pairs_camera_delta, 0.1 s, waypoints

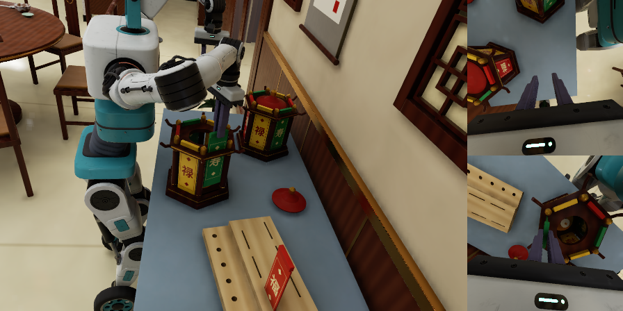R -46 -74 1036, -15 81 57, -56 -54 63, 11. L -102 -332 1327, -14 81 57, -99 -6 -16, 35. Base. Camera 834, 15 -81 -57

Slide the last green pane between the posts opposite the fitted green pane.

R: position x=-4 y=+24 z=+17 rotation rx=+0.4 ry=-0.1 rz=+0.0 grip=-11 | L: position x=+0 y=+0 z=+0 rotation rx=-0.7 ry=-0.2 rz=+0.1 | base forward=+0 left=+0 turn_left=+0.0
